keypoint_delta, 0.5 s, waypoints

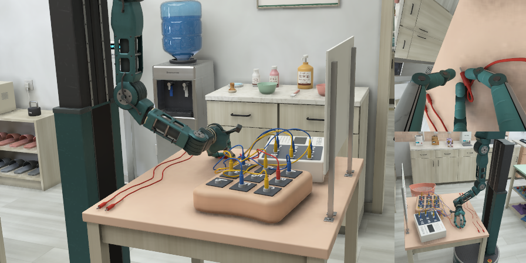R 87 532 1795, 38 64 67, -31 77 -56, 21, tips 0 -18 152, 16 9 153, -16 9 153. Base. Camera 552, -1 24 97, 100 4 0

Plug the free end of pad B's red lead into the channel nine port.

R500507500499504497501497502t500501500i497498499m502498499 B500500500
